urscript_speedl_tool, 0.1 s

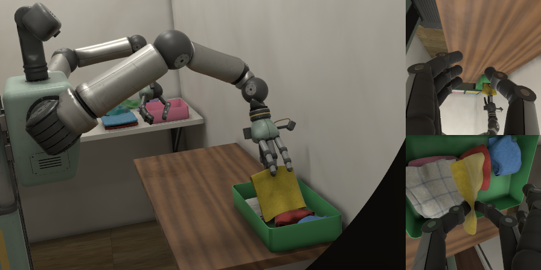R 144 543 1474, 11 92 -37, 24 -39 -89, 0, tips 0 -12 145, 23 78 145, 0 6 146, -23 77 145. L -220 496 2035, 18 82 -55, 95 0 30, 33, tips 0 27 145, 23 -24 147, 0 -25 147, -23 -24 147. Base. Camera 686, -3 27 96, 100 9 0

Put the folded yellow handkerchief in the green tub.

speedl(in_tool([0.002, -0.028, 0.009, 0.00, 0.00, 0.00]), a=5) # right
rq_move(255) # right
set_thumb([0.000, 0.000, 0.000]) # right
set_index([0.000, 0.000, 0.000]) # right
set_middle([0.000, 0.000, 0.000]) # right
set_ring([0.000, 0.000, 0.000]) # right
speedl(in_tool([0.000, 0.000, 0.000, 0.00, 0.00, 0.00]), a=5) # left
rq_move(187) # left
set_thumb([0.000, 0.000, 0.000]) # left
set_index([0.000, 0.000, 0.000]) # left
set_middle([0.000, 0.000, 0.000]) # left
set_ring([0.000, 0.000, 0.000]) # left
set_base([0.000, 0.000, 0.00])
